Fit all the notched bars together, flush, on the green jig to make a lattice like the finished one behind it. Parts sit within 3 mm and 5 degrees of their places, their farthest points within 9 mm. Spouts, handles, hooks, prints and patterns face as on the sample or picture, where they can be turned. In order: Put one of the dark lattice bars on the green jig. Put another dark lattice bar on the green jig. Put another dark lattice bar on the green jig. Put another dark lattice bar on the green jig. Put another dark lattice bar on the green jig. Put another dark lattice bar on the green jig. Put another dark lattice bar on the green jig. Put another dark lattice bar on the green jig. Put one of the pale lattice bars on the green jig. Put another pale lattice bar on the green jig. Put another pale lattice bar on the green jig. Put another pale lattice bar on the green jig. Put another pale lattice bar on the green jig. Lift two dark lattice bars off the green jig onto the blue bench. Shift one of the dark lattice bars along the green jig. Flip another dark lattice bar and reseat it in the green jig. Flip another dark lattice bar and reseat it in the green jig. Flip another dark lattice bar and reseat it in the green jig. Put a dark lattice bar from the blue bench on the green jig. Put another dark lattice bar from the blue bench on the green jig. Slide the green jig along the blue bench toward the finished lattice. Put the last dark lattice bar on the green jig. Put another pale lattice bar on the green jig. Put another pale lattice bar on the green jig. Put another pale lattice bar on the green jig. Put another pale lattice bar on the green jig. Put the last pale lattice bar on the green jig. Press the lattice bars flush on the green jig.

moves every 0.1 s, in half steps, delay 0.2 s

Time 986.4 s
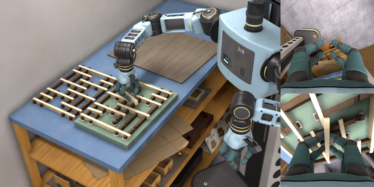C537 R471760589501600500581499559006t518488630i519511631m481511631r481489630e500715658 L561744477499600500412499453020t519518631i519482631m481482631r481518631e636700462

R486504384499466502500
R489512403499470502500
R491514428499478502500
R494516451498484503500
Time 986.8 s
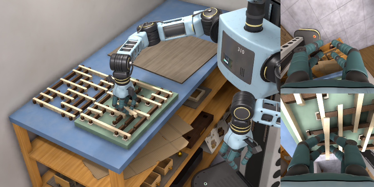C537 R469760567501600501567499574006t518488630i519511631m481511631r481489630e496715637 L561744477499600500412499453020t519518631i519482631m481482631r481518631e636700462

R495514471
R497508486497494501500
R498504496
hold
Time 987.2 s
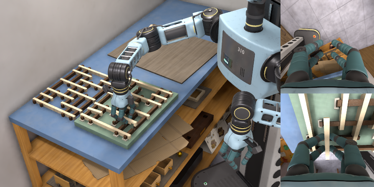C537 R467763557500600501558499581006t518488630i519511631m481511631r481489630e496715627 L561744477499600500412499453020t519518631i519482631m481482631r481518631e636700462

R501500503499500502500
hold
hold
hold
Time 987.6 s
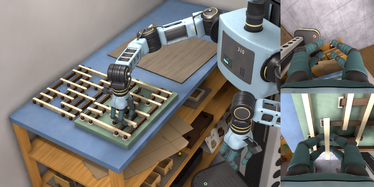C537 R467763556500600500557500582006t518488630i519511631m481511631r481489630e496715626 L561744477499600500412499453020t519518631i519482631m481482631r481518631e636700462

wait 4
R501500506
hold
hold
R501498503
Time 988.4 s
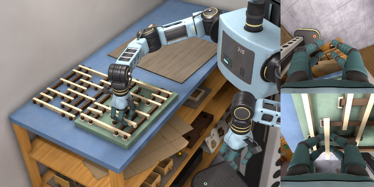C537 R467763556500600500558500582006t518488630i519511631m481511631r481489630e496715627 L561744477499600500412499453020t519518631i519482631m481482631r481518631e636700462

Rt500510496i500481490
hold
R502500501t500516493i500473484m500473485r500527485
R503506502t500521489i500467478m500467478r500533479
R503510502i500467477m500466477r500534478
R503514502501500498500t500521489
R502514501i500467477
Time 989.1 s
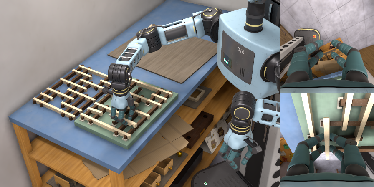C537 R467763556500600500558500582005t518489630i519510630m481511630r481489630e496715627 L561744477499600500412499453020t519518631i519482631m481482631r481518631e636700462

R502514501
R501514503
R502514504
R502514504
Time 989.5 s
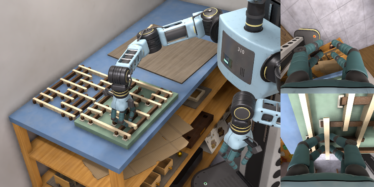C537 R467766556500600500558499582005t518489630i519510630m481511630r481489630e497716626 L561744477499600500412499453020t519518631i519482631m481482631r481518631e636700462

R501518503
R502518501
R502520501
Rt500511495i500482491m500481491r500518491
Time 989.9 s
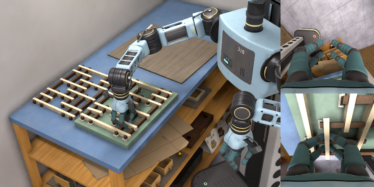C537 R467768556501600500558499582005t518489630i519510630m481511630r481489630e497717626 L561744477499600500412499453020t519518631i519482631m481482631r481518631e636700462

R501508503t500500501i500499500m500500501r500501500
R501502503t500498500i500502500m500502500r500498500
R501502503t500496500i500504500m500504500r500496500
hold
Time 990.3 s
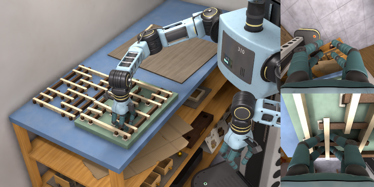C537 R467770556500600500558499582007t518488630i519511630m481511631r481489631e497718626 L561744477499600500412499453020t519518631i519482631m481482631r481518631e636700462

Rm500503500
Ri500503500r500498500
Rm500503500r500498500
hold
R501496503
R501486503i500502501m500502501r500498501
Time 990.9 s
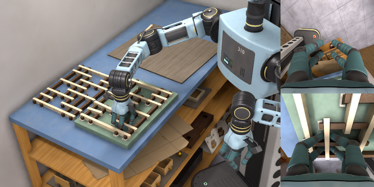C537 R467770556500600501558499582014t518485630i519514630m481514630r481485630e497718626 L561744477499600500412499453020t519518631i519482631m481482631r481518631e636700462

R501474503
R501462506499502502500
R504460517501504503500t500499500i500502500m500501500r500499500
R506466535501506503500t500498501m500501500r500499500
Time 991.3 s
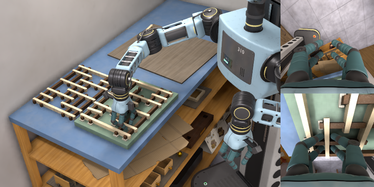C537 R467768556500600501558499582016t518484630i519516631m481517631r481484631e497717626 L561744477499600500412499453020t519518631i519482631m481482631r481518631e636700462

R509476560502510501500
R511486590502516501500
R515494617502520501500r500499500
R519498638502526501500
